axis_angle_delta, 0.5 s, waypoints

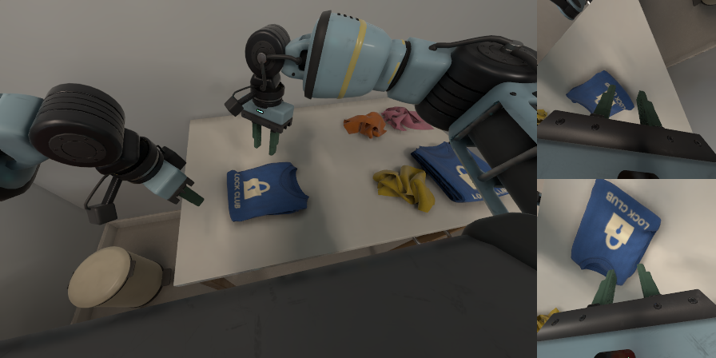R 532 -74 948, -10 7 -99, 73 69 -2, 38. L 420 112 946, 10 -22 -97, 72 69 -8, 38. Base. Head -11 54. Camera 192 -15 1280, 57 -12 -81, -20 -98 0

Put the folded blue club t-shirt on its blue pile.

right position: -3.2 -3.7 0.9; rotation: 0.07 0.00 -1.00 31.7
left position: 3.8 2.7 0.9; rotation: 0.10 -0.08 -0.99 31.5
